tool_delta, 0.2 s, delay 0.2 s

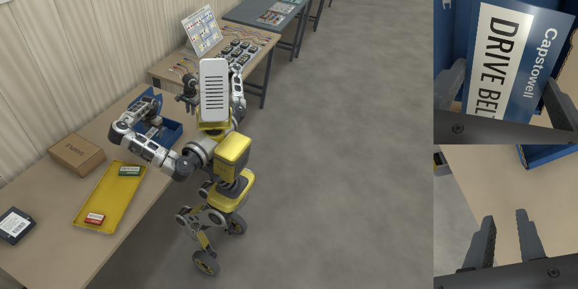R -118 1033 1257, -1 100 0, -83 -1 55, 24. L -313 1080 1122, 0 100 -1, 90 -1 -44, 83. Base. Camera 1199, 2 72 70, 100 -3 0

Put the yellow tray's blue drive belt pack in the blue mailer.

R500500500500500500500 L551497503500501500495 B500500500
